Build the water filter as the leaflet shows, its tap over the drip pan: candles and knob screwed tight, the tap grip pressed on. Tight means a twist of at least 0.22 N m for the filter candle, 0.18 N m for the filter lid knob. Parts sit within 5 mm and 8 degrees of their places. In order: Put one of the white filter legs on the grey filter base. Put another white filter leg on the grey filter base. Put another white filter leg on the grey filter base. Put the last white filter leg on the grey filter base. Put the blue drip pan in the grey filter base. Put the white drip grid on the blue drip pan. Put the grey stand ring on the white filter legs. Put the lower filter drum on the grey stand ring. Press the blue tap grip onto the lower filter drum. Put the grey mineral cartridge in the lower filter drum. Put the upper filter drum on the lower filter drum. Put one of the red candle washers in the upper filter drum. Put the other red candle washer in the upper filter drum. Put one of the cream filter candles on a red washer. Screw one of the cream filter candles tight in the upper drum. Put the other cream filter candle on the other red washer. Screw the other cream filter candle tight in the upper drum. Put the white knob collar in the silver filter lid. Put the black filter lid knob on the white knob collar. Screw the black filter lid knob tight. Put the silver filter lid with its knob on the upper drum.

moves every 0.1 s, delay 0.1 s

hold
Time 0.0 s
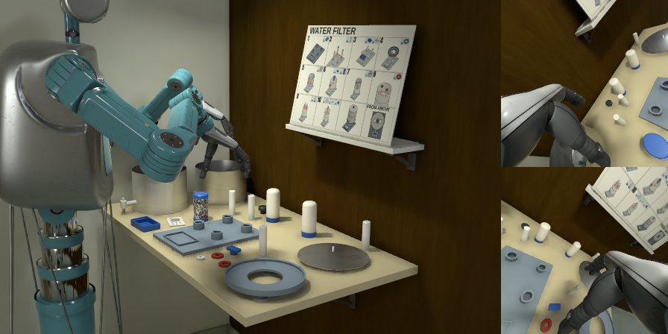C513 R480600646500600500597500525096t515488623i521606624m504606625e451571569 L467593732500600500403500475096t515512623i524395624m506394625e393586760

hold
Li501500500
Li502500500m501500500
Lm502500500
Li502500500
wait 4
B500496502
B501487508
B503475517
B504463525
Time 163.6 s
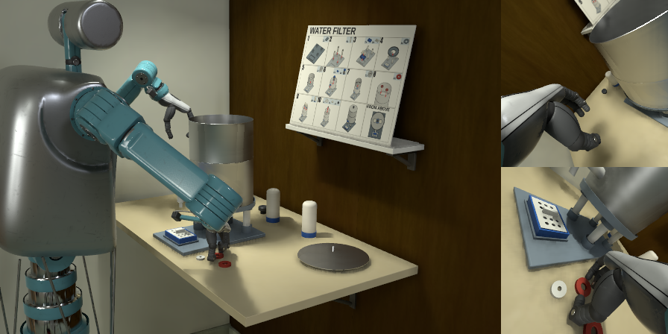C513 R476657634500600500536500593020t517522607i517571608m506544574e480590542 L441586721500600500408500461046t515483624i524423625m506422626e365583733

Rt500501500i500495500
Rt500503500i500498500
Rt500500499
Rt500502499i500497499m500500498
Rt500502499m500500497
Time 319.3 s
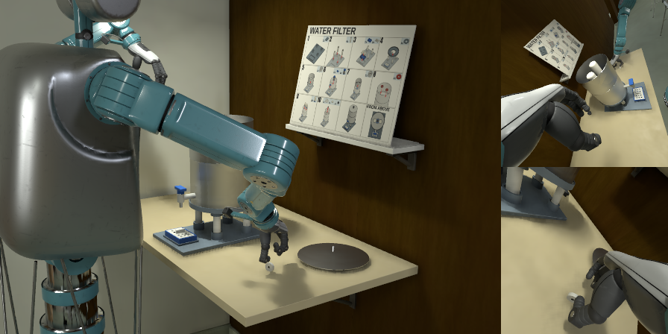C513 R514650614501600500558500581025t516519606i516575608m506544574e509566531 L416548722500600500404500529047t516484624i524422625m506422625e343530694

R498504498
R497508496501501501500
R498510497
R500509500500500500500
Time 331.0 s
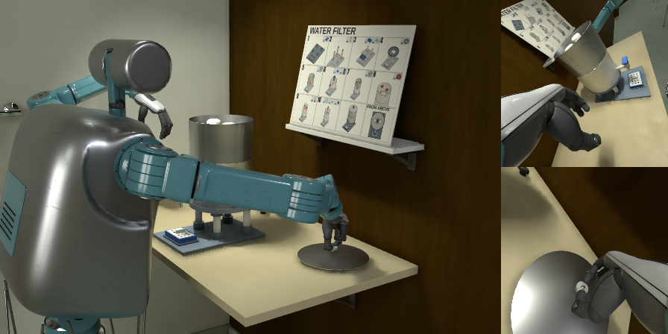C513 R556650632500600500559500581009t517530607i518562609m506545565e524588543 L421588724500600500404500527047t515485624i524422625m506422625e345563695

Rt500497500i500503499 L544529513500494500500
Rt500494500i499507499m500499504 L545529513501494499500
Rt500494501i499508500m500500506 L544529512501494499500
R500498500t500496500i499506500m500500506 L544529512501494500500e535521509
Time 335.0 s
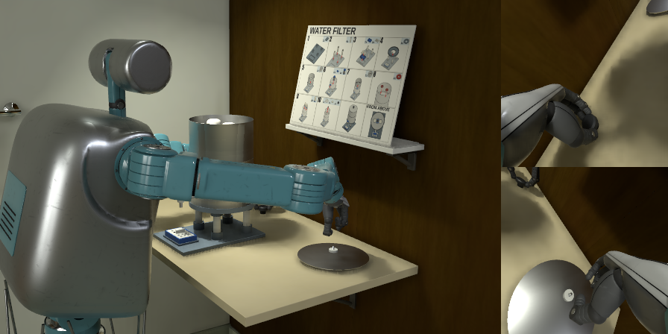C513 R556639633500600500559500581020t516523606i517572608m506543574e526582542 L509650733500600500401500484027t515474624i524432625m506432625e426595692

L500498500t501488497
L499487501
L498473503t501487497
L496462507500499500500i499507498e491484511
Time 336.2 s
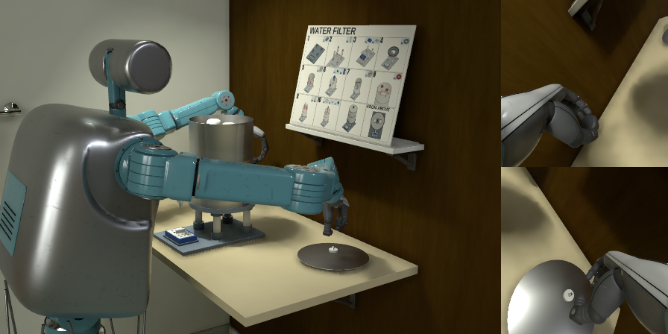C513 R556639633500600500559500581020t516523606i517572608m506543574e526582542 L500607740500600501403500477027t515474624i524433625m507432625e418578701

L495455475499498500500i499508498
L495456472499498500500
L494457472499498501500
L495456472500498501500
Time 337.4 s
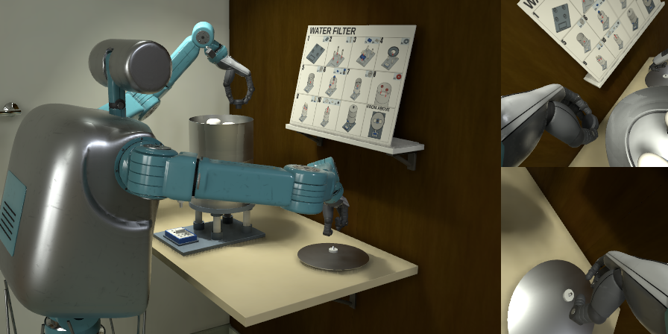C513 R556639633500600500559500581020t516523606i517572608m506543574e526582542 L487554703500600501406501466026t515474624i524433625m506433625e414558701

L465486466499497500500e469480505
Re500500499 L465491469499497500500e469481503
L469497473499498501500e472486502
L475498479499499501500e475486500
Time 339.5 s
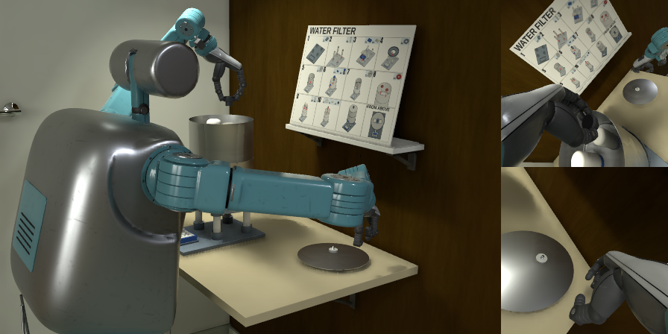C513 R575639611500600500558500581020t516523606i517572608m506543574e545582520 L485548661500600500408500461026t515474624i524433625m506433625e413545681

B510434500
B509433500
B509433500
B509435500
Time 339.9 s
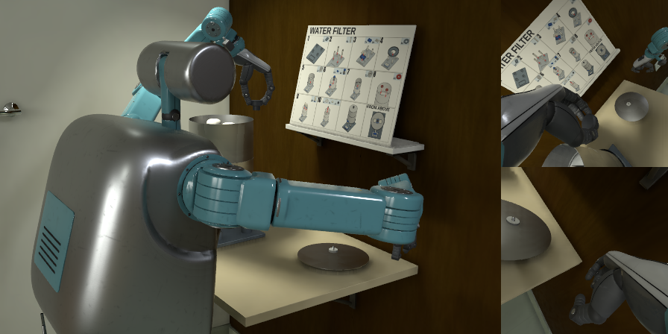C513 R595639589500600500558500581020t516523606i517572608m506543574e564582498 L504549639500600500408500461026t515474624i524433625m506433625e433545659

B509439501
B508444501
B507449500
B506456500
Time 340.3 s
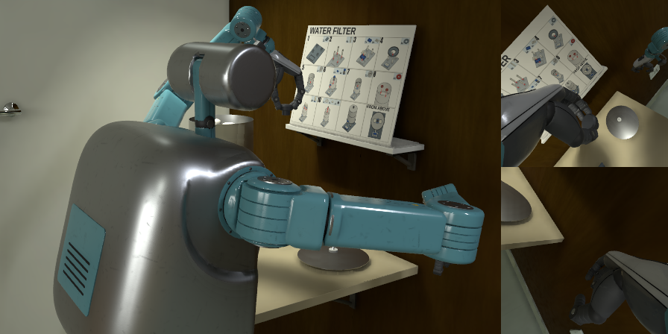C513 R613639568500600500558500581020t516523606i517572608m506543574e582582478 L522548618500600500408500461026t515474624i524433625m506433625e451545638

B506463500
B504472500
B503481500
B501490500
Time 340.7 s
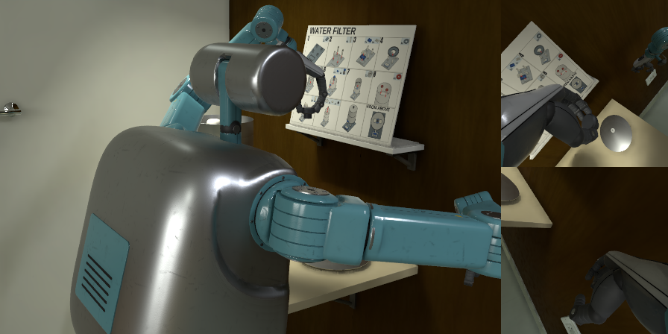C513 R624639555500600500558500581020t516523606i517572608m506543574e594582465 L534548605500600500408500461026t515474624i524433625m506433625e462545625

hold
hold
hold
hold
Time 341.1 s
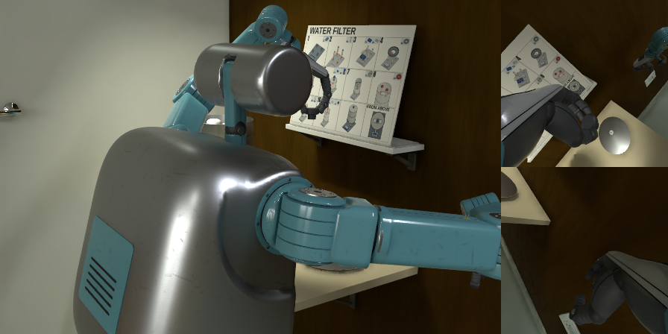C513 R625639553500600500558500581020t516523606i517572608m506543574e595582463 L535548604500600500408500461026t515474624i524433625m506433625e464545623

hold
L504512504500496500500
L508525509500491500500
L511537513500487500500
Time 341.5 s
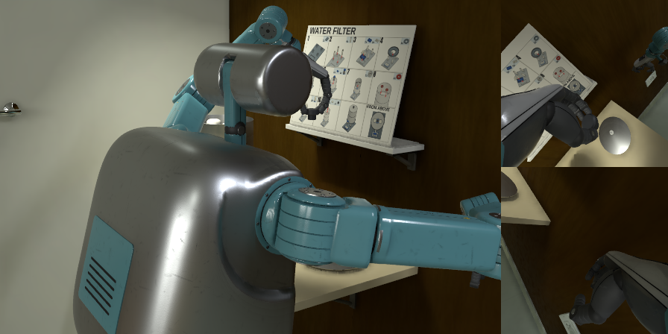C513 R625639553500600500558500581020t516523606i517572608m506543574e595582463 L536550604500600500409500459026t515474624i524433625m506433625e464546624

L511544515500486500500
L511547516501485500500
L511548516501485500500
L512548515500485500500e501515503
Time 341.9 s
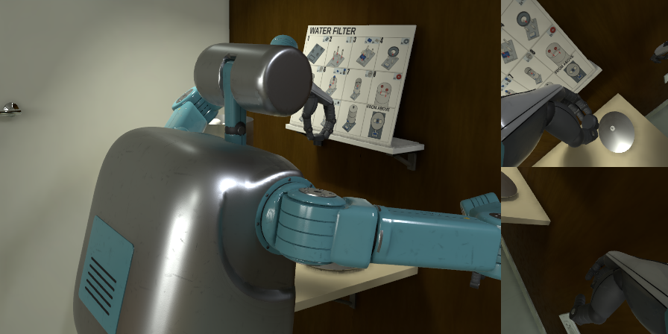C513 R625639553500600500558500581020t516523606i517572608m506543574e595582463 L540568610500600500419500442026t515474624i524433625m506433625e463554626

L512548516500484500500
L511547516500484499500
L511548515500485499500
L511548516500485500500
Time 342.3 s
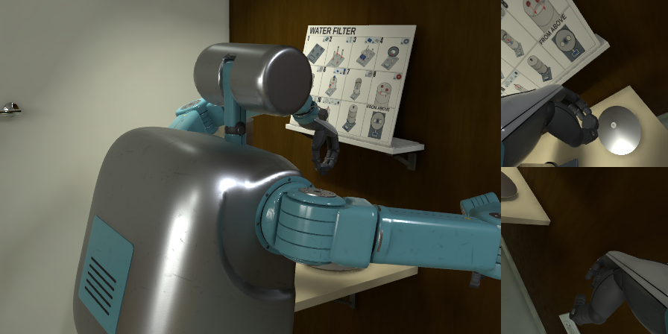C513 R625639553500600500558500581020t516523606i517572608m506543574e595582463 L545588617500600500435500424026t515474624i524433625m506433625e465561627

L511548516501485500500
L512547515501485500500e515516498
L511547515500484500500e516516497
L511546515500485500500e517518496
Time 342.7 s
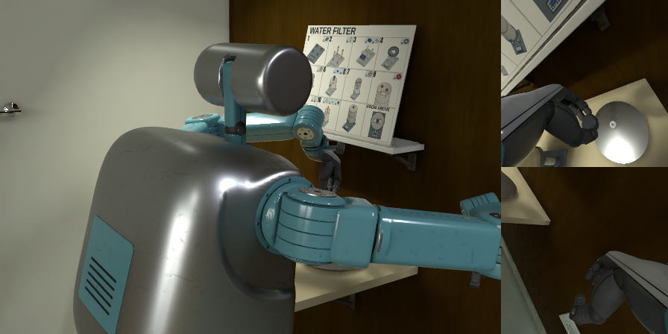C513 R625639553500600500558500581020t516523606i517572608m506543574e595582463 L550609624500600500453500412026t515474624i524433625m506433625e470569627

L510545515501486499500e515519496
L509538513501488499500
L507531510500490500500
L506522507500492500500
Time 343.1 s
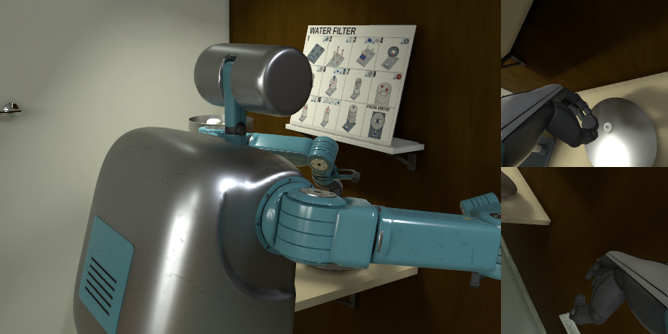C513 R625639553500600500558500581020t516523606i517572608m506543574e595582463 L554628630500600500473500404026t515474624i524433625m506433625e477577625

L504516505501495500500
L502508503t500484496i498508498m501506498
L501502501500499499500
L500499500
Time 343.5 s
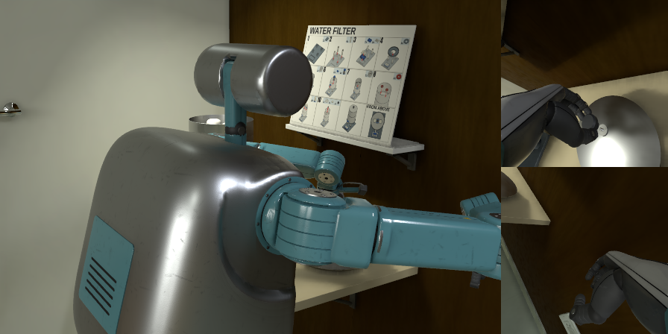C513 R625639553500600500558500581020t516523606i517572608m506543574e595582463 L556635632499600500480500402026t515474624i524433625m506433625e480580624

hold
hold
L500500500
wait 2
L499510499t502485496
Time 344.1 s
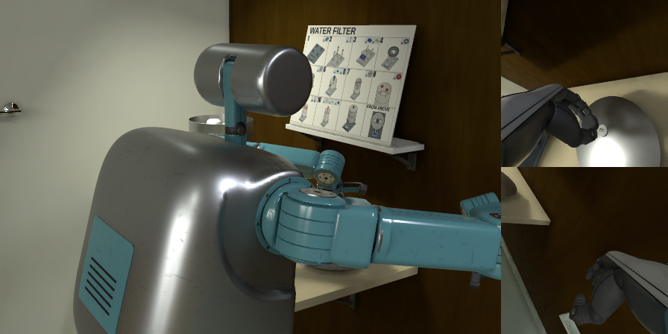C513 R625639553500600500558500581020t516523606i517572608m506543574e595582463 L556635632500600500481500402026t514474624i524433625m507432625e480580624

L499518499
L499519499
L500514500
L499508500
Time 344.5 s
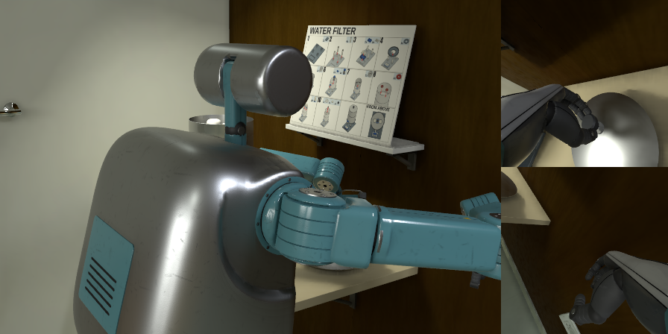C513 R625639553500600500558500581020t516523606i517572608m506543574e595582463 L556641632500600500481500402026t514474624i524433625m507432625e480583623

hold
hold
L500503500500508501500t503482495i498509498m500508498
L500505500500518501500t503480494i498510497m500509497e487496505
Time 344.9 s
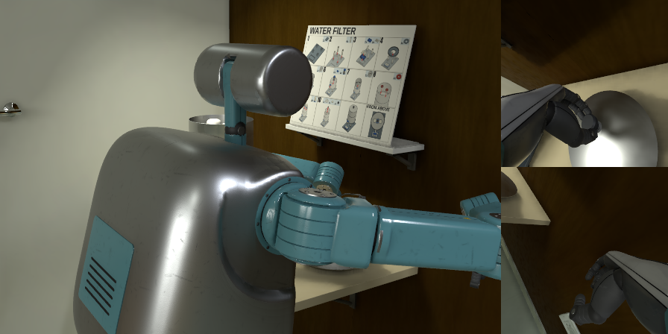C513 R625639553500600500558500581020t516523606i517572608m506543574e595582463 L556642632500600500481500402026t514474624i524433625m507432625e480584623

L500505500499532500500e475494508
L500505500499544500500t503479493e466494509
L500505499499551500500e465494508
L500504499500551500500e472494505
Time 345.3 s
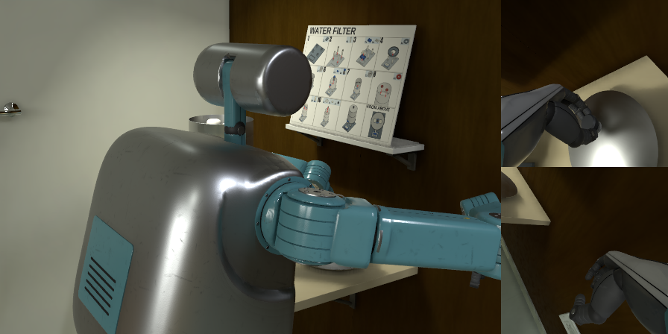C513 R625638553500600500558500581020t516523606i517572608m506543574e595582463 L556642632500600500442500419026t515474624i523433625m507433625e470581626

L500504499500546500500e482492503
L500504499499541500500e492493502
L500504500499538501500
L500504500499536501500
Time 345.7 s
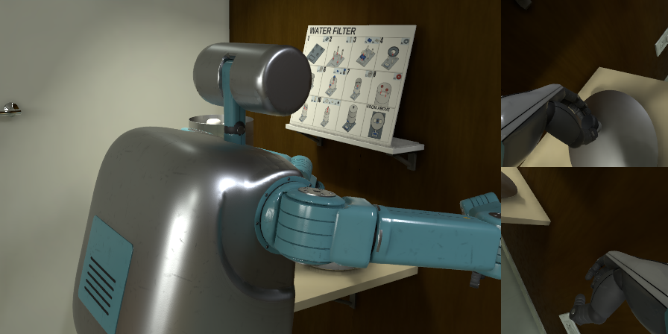C513 R625639553500600500558500581020t516523606i517572608m506543574e595582463 L556642632500600500404500473026t515474624i523433625m507433625e462578628

L500504500500536500500
L500504499500538500500e514517496
L500504499500542500500e523522493
L500504499499546500500e535517490
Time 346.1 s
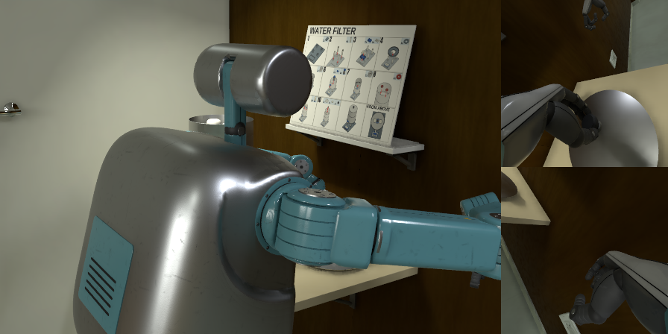C513 R625638553500600500558500581020t516523606i517572608m506543574e595582463 L556642632500600501403499526026t516474624i523433625m507433624e465581627

L500504499499548501500
L500504499500546501500
L500504498500530500500
L500504498500512500500
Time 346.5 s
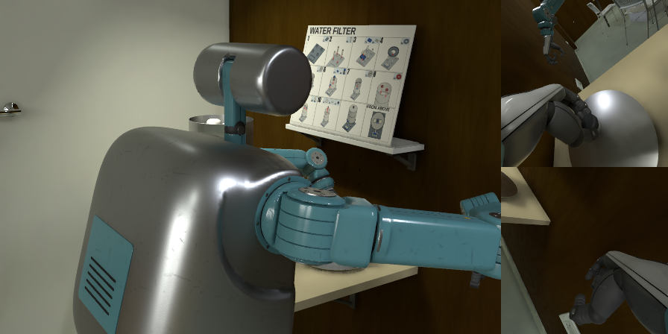C513 R625639553500600500558500581020t516523606i517572608m506543574e595582463 L556643632500600500440500580026t516474624i523433625m507433624e483586621

hold
Lt500479494i499510498m500507498
Lt500484496i499507499m500505499
Lt500494499i500502500m500502500
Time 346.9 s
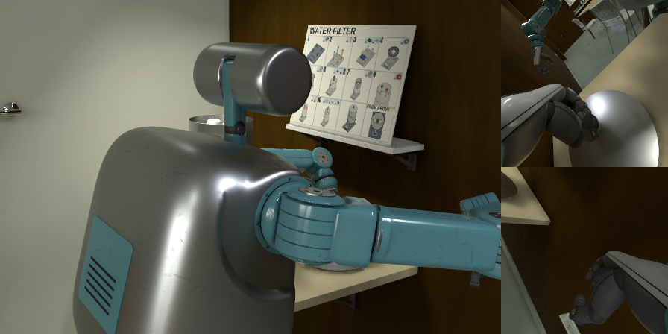C513 R625639553500600500558500581020t516523606i517572608m506543574e595582463 L556643632501600500448500586026t516474624i523433625m507433624e486586620

Lt501500500i500499500m500499500
Lt501501500i500498500m500499500
Lt501501500i500498500m500498500
Lt500501500i500497500m500498500
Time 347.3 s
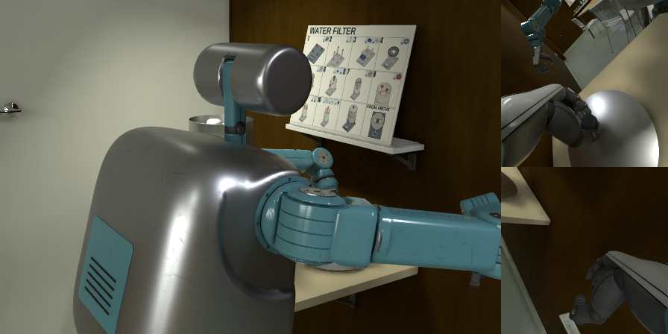C513 R625639553500600500558500581020t516523606i517572608m506543574e595582463 L556643632500600500448500586030t516477624i524432625m507432625e487586620

L500500500500497500500t500504500i500495500m500494500
L500499500500481500500t499505500
L500498501500463500500i500497500
L499496501500455500500t499501500i500498500e450493516
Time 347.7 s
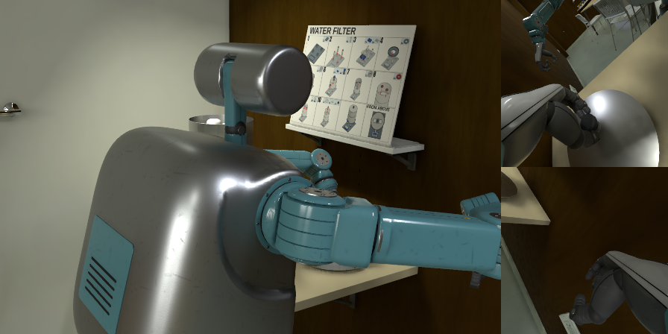C513 R626639553500600500558500581020t516523606i517572608m506543574e595582463 L556644632500600501439499579038t516480624i524427625m507427625e482586621

L499496500500455499500e458488512
L499497499500457499500e467487508
L500498499499459499500
L500500499499461499500
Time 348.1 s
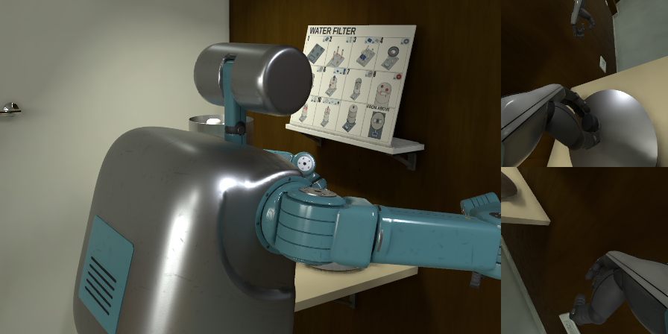C513 R625639553500600500558500581020t516523606i517572608m506543574e595582463 L556642632499600501404499527041t515481624i524425625m507426625e465582627

L500500499500462499500
L500500500500462499500
L501500500500461499500
L501500500500456500500
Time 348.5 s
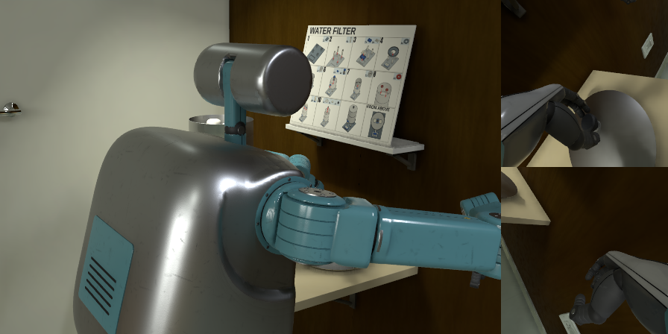C513 R625639553500600500558500581020t516523606i517572608m506543574e595582463 L556642632499600500404500471040t515481624i524425625m507426625e461580627

L501499501500450500500
L501499501500447500500
L500500500501447500500
L500500500501447500500e544506486
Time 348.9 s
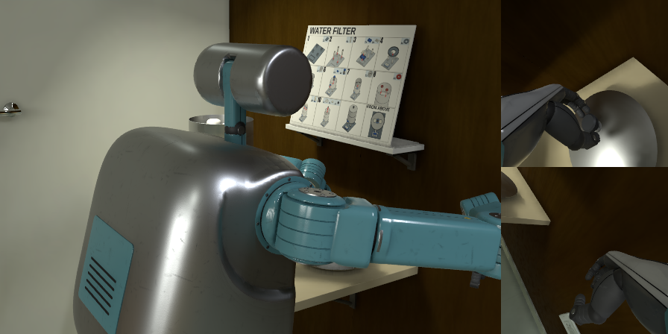C513 R625639553500600500558500581020t516523606i517572608m506543574e595582463 L556642632500600499445499416040t515481624i524425625m507426625e471584626

L500500500501447500500
L500500500500447501500
L500501499499449501500
L499501499500466501500
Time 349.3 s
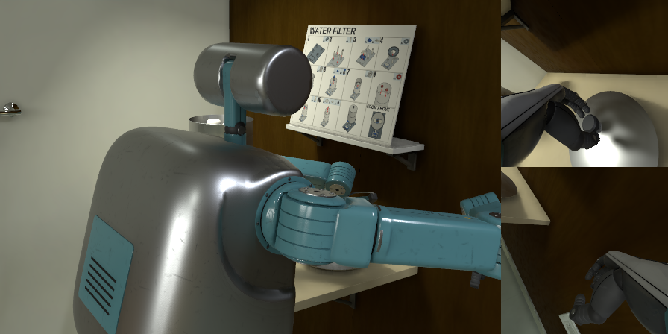C513 R625639553500600500558500581020t516523606i517572608m506543574e595582463 L556642632501600500520500402040t515481624i524425625m507426625e488587619

L499501499
L499500500500498501500
hold
Lt500498500i500502500m500501500
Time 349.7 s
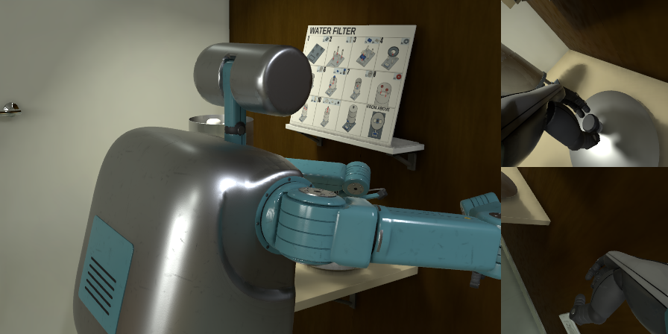C513 R625639553500600500558500581020t516523606i517572608m506543574e595582463 L556642632500600500548500412040t515481624i524425625m507426625e495589614

Lt500495500i500504500m500504500
Li500504500
Lt500496500i500504500m500504500
Lt500496500i500504500m500504500
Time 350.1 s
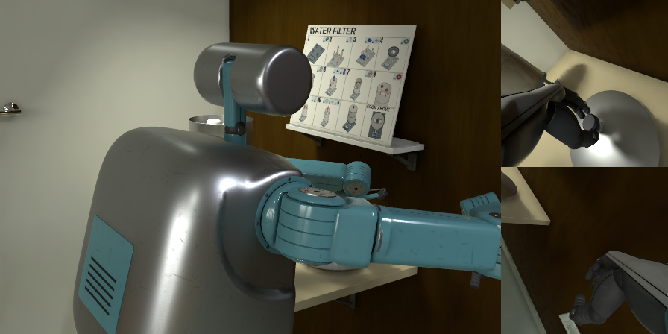C513 R625639553500600500558500581020t516523606i517572608m506543574e595582463 L556642632500600500548500412034t515477624i524429625m507429625e496589614

Lt500501500i500504500m500504500
Li500502500m500504500
Lt500498500i500501500m499500500
L501501500500502500500t501488498i500504499m499503499
